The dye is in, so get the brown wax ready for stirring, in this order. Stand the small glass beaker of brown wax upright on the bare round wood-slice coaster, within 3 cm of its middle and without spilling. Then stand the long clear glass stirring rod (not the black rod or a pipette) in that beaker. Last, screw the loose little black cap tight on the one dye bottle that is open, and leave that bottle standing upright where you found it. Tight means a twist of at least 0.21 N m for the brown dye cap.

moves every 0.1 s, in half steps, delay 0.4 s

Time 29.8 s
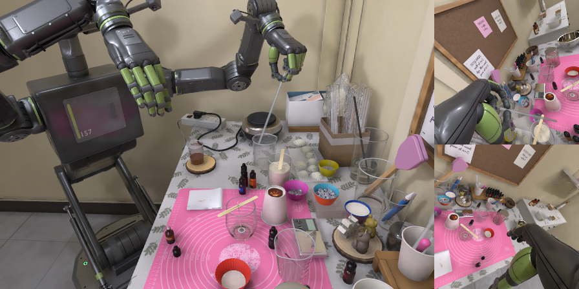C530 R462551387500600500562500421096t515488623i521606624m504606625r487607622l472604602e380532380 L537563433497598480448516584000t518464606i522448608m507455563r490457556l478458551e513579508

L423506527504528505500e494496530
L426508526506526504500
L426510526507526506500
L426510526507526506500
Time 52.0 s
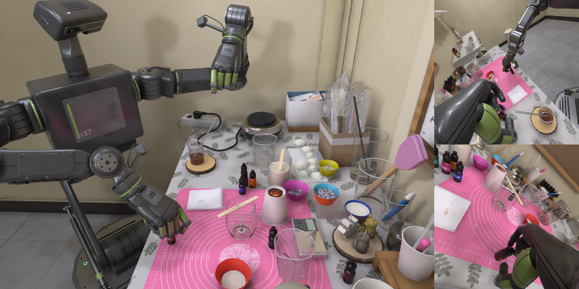C530 R462630373500600500597500475021t517522607i517572608m506543574r490540566l478539560e367566359 L495573454480598505521500598020t517478607i517428608m507456574r490459566l478461559e510584523

R500498500t500501499i500499499
R504496499t500504499i500496499m500500499r500500499l501500499
Rt501505500i501495500m500500501r501500500l501500500
Ri501495500r500500501
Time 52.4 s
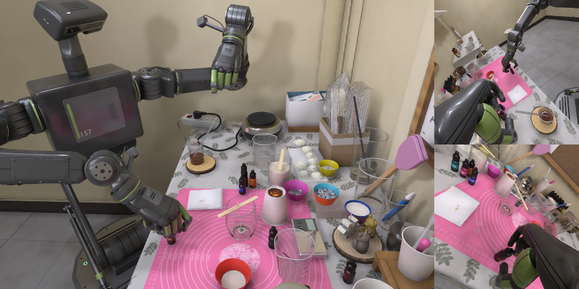C530 R462630372500600500599500487021t517522607i517572608m506543574r490540566l478539560e365564359 L495573455480598505521500598020t517478607i517428608m507456574r490459566l478461559e510584523

Ri500495500m500500501r500500501
Rt500502500i500495500
Rt500502500i500495500
Rt500503500i501495500
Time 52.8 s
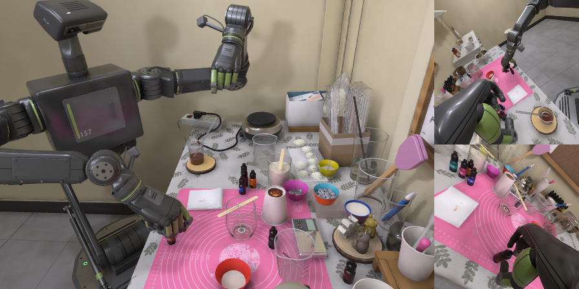C530 R463629372500600500599500486015t517526606i517568608m506543574r490540566l479539559e366564359 L495573454480598505521500598020t517478607i517428608m507456574r490459566l478461559e510584523

Rt500503500i500495500
Ri500498500
Rt500503498i500497498m500500499r500500499l500500499
Rt501507496i502493495m500500497r500500497l500500497
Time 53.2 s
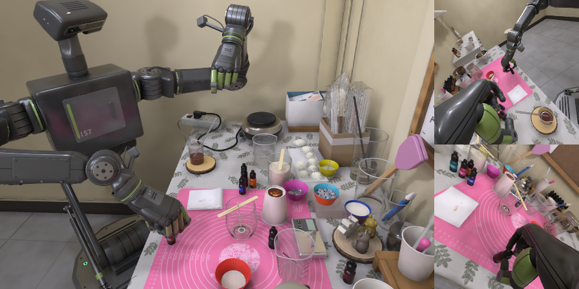C530 R463629372500600500599500486009t517529607i518562608m506543575r490540566l479539560e366564359 L495573454480598505521500598020t517478607i517428608m507456574r490459566l478461559e510584523

Rt501510495i502490494
Rt501508496m500500497r500500497
Rt500506498i501491496m500500497r500500497l501501498
Rt499503499i501494498m500500497r500500497l501501498
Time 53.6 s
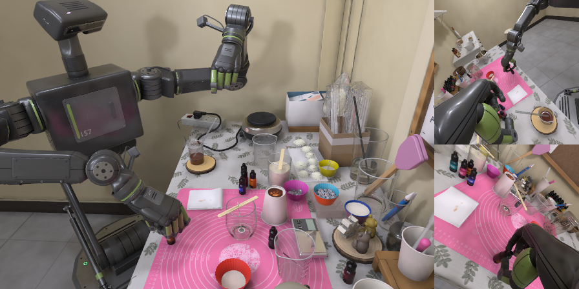C530 R463629372500600500599500486006t517531606i518560608m506543574r490540566l479539559e366564359 L495573454480598505521500598020t517478607i517428608m507456574r490459566l478461559e510584523

Rm500500497r500500497l501501498
Rm500500497r500500497l500500498
Ri501493497m500500497l500500498
Rm500500497r500501497l500500498
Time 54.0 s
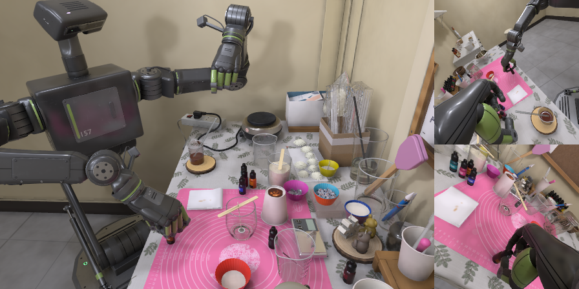C530 R463629372500600500599500486005t519532606i518560608m507543570r490540562l479540556e366564359 L495573454480598505521500598020t517478607i517428608m507456574r490459566l478461559e510584523

R498500501
R498502501m500501498l500501498
R498504501
R498506501t499504498i501492496m500501498r499501499
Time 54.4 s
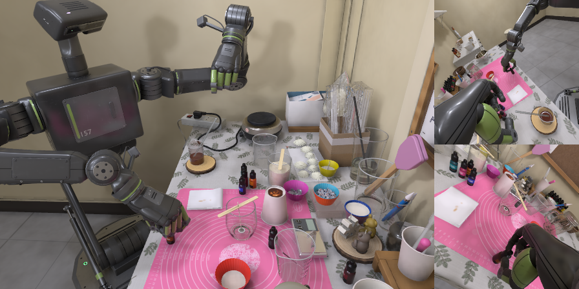C530 R463629372500600500599500486005t518532606i518560608m507543566r490540559l479541553e366564359 L495573454480598505521500598020t517478607i517428608m507456574r490459566l478461559e510584523

R496506500500506500500t500505497i502491495m500501499
R496508500501534502500t500506497i502490495r499501499
R494508500499568503500t500508496i502489494r500502499
R494506502499584503500
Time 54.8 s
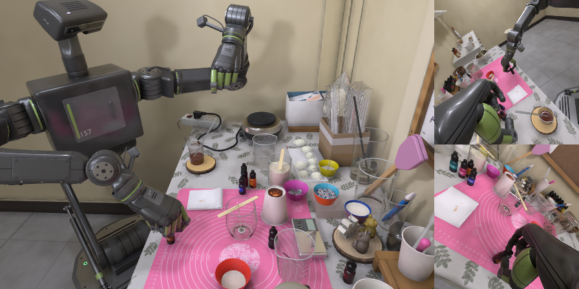C530 R463630372500600500599500486005t518532606i518560608m507544564r490541557l478541551e366564359 L495573455480598505521500598020t517478607i517428608m507456574r490459566l478461559e510584523

R496506501498588501500t499509496i502488494
R496508501498588501500
R496508501498590501500
R496506501500590500500
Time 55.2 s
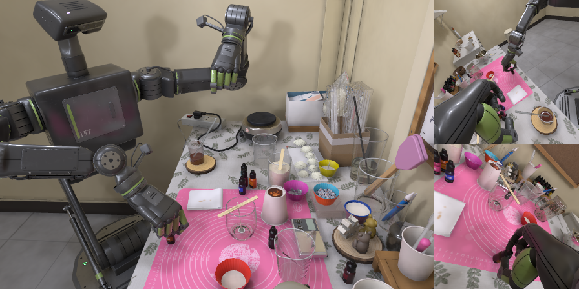C530 R463630372500600500589500455006t518532606i518560608m507545563r490543556l478542551e369562360 L495573455480598505521500598020t517478607i517428608m507456574r490459566l478461559e510584523

R496506501501588502500
R496508501499588503500
R496508501498590501500
R497506503500588500500
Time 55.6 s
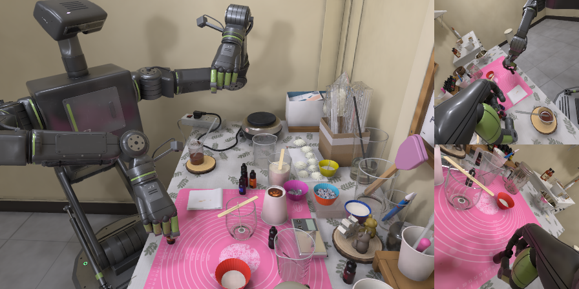C530 R462630373501600500544500410006t518532606i518560608m507545563r490543556l478542551e381561365 L495573455480598505521500598020t517478607i517428608m507456574r490459566l478461559e510584523

R499506503501588502500
R499506503501588502500
R499506503500588500500
R499506503498588501500
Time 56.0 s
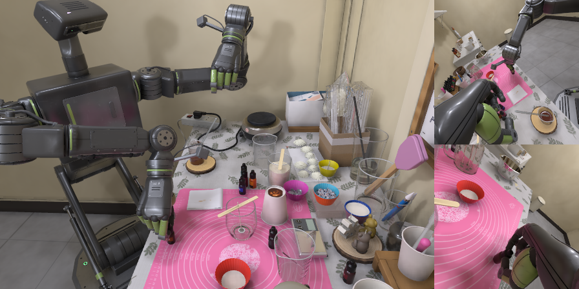C530 R462630373501600500481500402006t518532606i518560608m507545563r490543556l478542551e395563373 L495573455480598505521500598020t517478607i517428608m507456574r490459566l478461559e510584523

R499506503500582500500
R499506503500552500500
R497506503500520500500
R497506503
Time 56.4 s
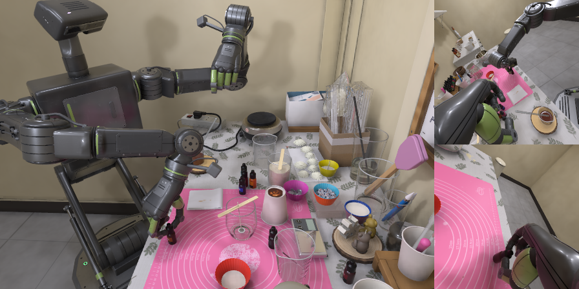C530 R462630373500600500426500433006t517532606i518560608m507545563r490543556l478542551e406569381 L495573455480598505521500598020t517478607i517428608m507456574r490459566l478461559e510584523

hold
Re507492508
hold
hold
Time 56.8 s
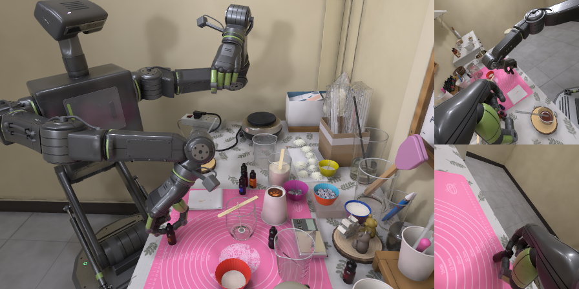C530 R462631373500600500409500459006t517532606i518560608m507545563r490543556l478542551e411574387 L495573454480598505521500598020t517478607i517428608m507456574r490459566l478461559e510584522

hold
hold
hold
hold
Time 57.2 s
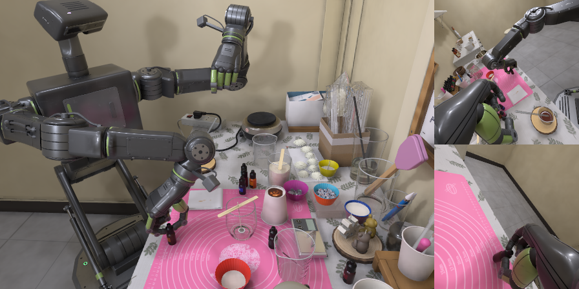C530 R462631373500600499409500459006t517532606i518560608m507545563r490543556l478542551e412572388 L495573455480598505521500598020t517478607i517428608m507456574r490459566l478461559e510584523

hold
hold
hold
hold
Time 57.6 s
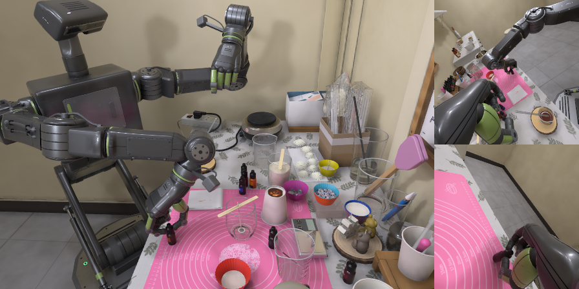C530 R462631373500600500409500459006t517532606i518560608m507545563r490543556l478542551e412572388 L495573455480598505521500598020t517478607i517428608m507456574r490459566l478461559e510584522

hold
hold
hold
hold
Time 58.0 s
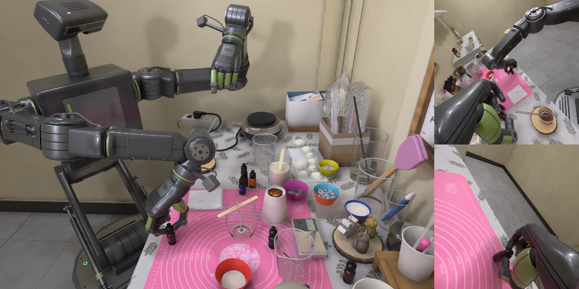C530 R462631373500600500409500459006t517532606i518560608m507545563r490543556l478542551e412572388 L495573455480598505521500598020t517478607i517428608m507456574r490459566l478461559e510584522

hold
hold
hold
hold
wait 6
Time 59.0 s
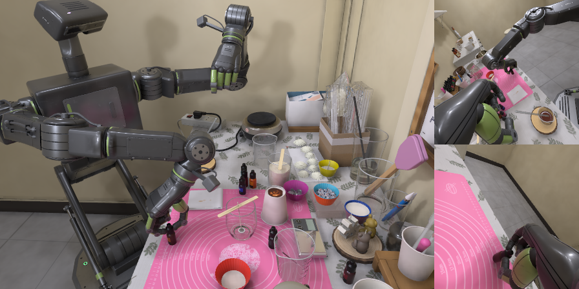C530 R462631374500600500409500459006t518532606i518560608m507545563r490543556l478542551e412572388 L495573455480598505521500598020t517478607i517428608m507456574r490459566l478461559e510584522

hold
hold
hold
hold
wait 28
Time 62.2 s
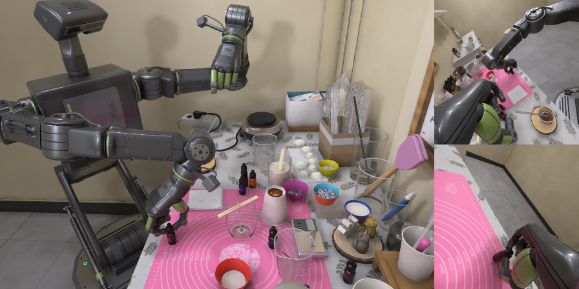C530 R462631374500600500409500459006t518532606i518560608m507545563r490543556l478542551e412572388 L495573455480598505521500598020t517478607i517428608m507456574r490459566l478461559e510584522

hold
hold
hold
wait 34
Ri502488493
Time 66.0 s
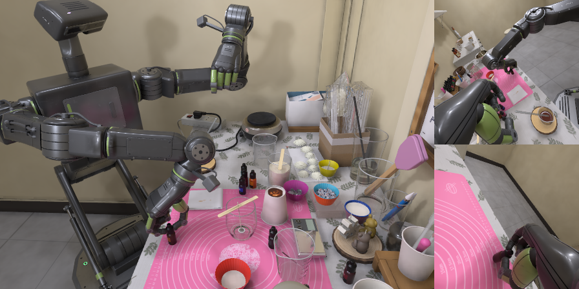C530 R462631374500600500409500459006t518532606i518560608m507545563r490543556l478542551e412572388 L495573455480598505521500598020t517478607i517428608m507456574r490459566l478461559e510584522

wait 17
R498478501 L491494488498496507500t500502500i499498500
R497452499e501460508 L484490474499492515500
R496432500t500507497i502489493e499440513 L475486462498488522500
R495424504500496500500t500503499i502492495e498436518 L470484456497484527500
R493422509500484500500t499502499i501493496e490436512 L468484454496484529500
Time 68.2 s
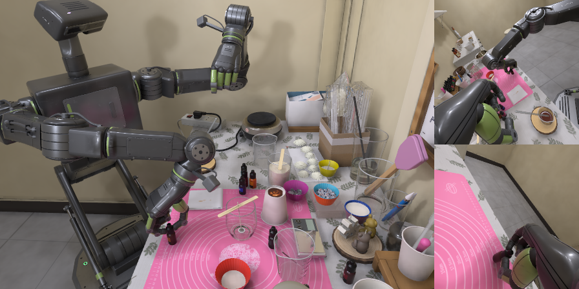C530 R462631374500600500409500459006t518532606i518560608m507545563r490543556l478542551e412572388 L495573455480598505521500598020t517478607i517428608m507456574r490459566l478461559e510584522

R490418514500474500500e481436505 L468484450497482531500
R487426518502468499500 L468484450497482531500
R487434518502464499500 L468484450497482531500
R488438519500462500500t500504498i502492495 L466486451496484529500
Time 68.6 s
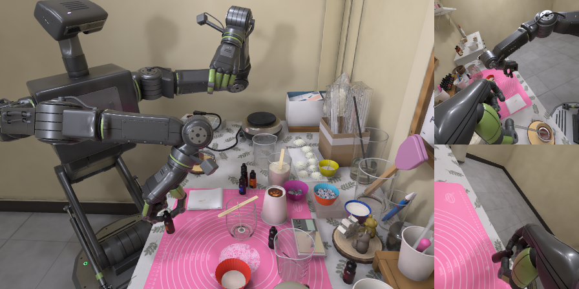C530 R462619374500600500409500458006t518532607i518560608m507545563r490543556l478542551e411561390 L491571447465594501512503599023t517479607i516426608m507456574r490459566l478461559e511584518

R489436521500462500500t500505498i502491495e473460495 L467486453496484529500
R487436522500462500500t500504498i502492496e471464492 L467484453497482531500
R486438520500460500500t500505498i502491495e469466492 L468484450497482531500
R486440520500462500500t499504498i501492496e470464499 L466486451496482529500
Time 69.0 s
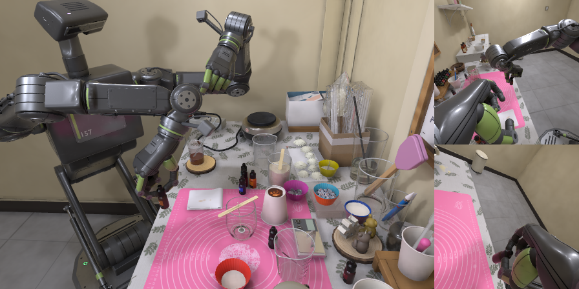C530 R460603377500600500421500438006t518532607i518560608m507545563r490543556l478542551e405548390 L484568436444583493498507600023t517479607i516426608m507456574r490459566l478461559e512587513

R489442521501462502500t499502498i500493496e467462504 L464486451497482531500
R489448521500462500500e468454510 L467486453495482532500
R486454520502460499500e459446516 L467486453495482532500
R486460520502462499500e459450516 L467486453496484529500
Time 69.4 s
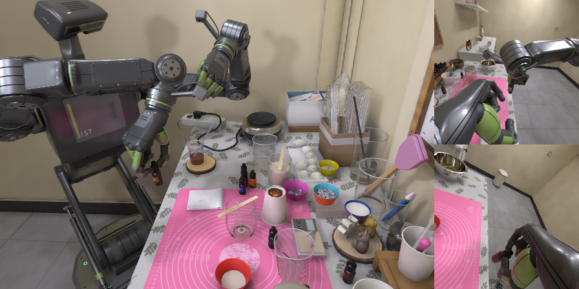C530 R458590382500600500442500418006t518532607i519560608m507545563r490543556l478542551e398539388 L477564425429568483484507598023t517479607i516426608m507456574r490459566l478461559e512589509

R486462520500462500500e464466507 L467486457497486527500
R489466521500462500500e465478498 L474490465498488522500
R488466519502462499500 L483494477499490515500
R487466522502462499500 L491496488
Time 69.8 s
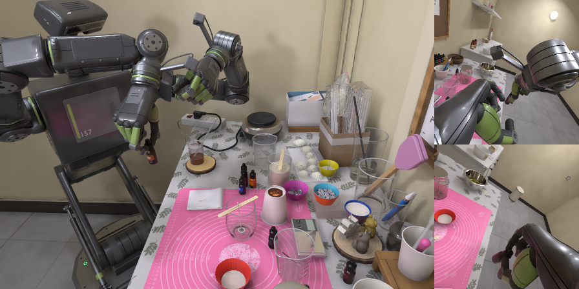C530 R456579386500600500469500405006t518532607i518560608m507545563r490543556l478542551e390529390 L470561414418549472470504595023t517479607i516426608m507456574r490459566l478461559e512592505

R487466522500460500500 L495496498
R487466522500460500500
R486466520500462500500
R486466520502462499500
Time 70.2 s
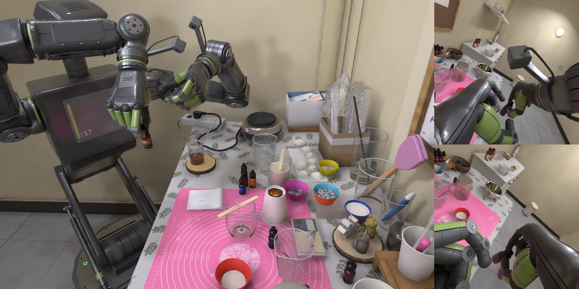C530 R454572391500600500497500400006t518532607i518560608m507545563r490543556l478542551e382524390 L465559405414535464461500592023t517479607i516426608m507456574r490459566l478461559e512594501

R488468519502464499500
R490476514500472500500
R493482511499480498500
hold
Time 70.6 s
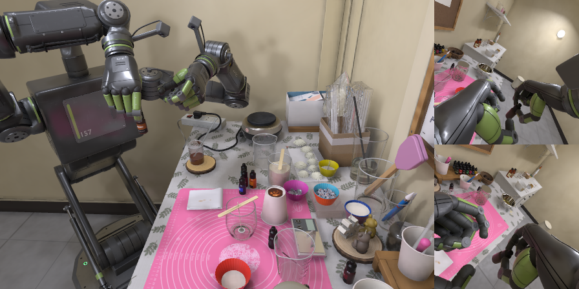C530 R451565395500600500526500403006t518532607i518560608m507545563r490543556l478542551e375522387 L464558405414535463460500592023t517479607i516426608m507456574r490459566l478461559e512594500

R496496501
R496498501500500500500
hold
hold
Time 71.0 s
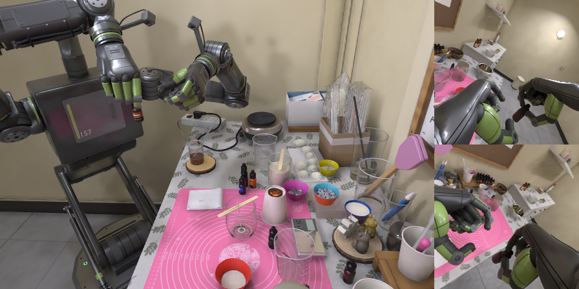C530 R450559399500600500546500411006t518532607i518560608m507545563r490543556l478542551e371522385 L464558405414535463460500592023t517479607i516426608m507456574r490459566l478461559e512594500

hold
L479508491498500501500t500498499i500502499
L462518484t500495499i501505499m500500498r500500498l501500499
L454524481t500498500i500502500m499500500r500501500l501500500
L459520481t500495499i500504499m500500498r500500498l500500499
L461518483t500501500i500501500m500500501r500500501l500500501
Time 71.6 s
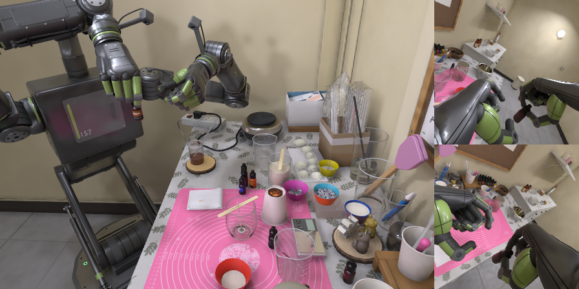C530 R450559399500600500547500412006t518532607i518560608m507545563r490543556l478542551e370522385 L464558405414535463460500592023t517479607i516426608m507456574r490459566l478461559e512594500

L465512486t500498499i500504499m500500499r500500499l500500499
L467510487t500502501i499498501m500500501r500500501l500500501
L470508490m500500501
L481504494
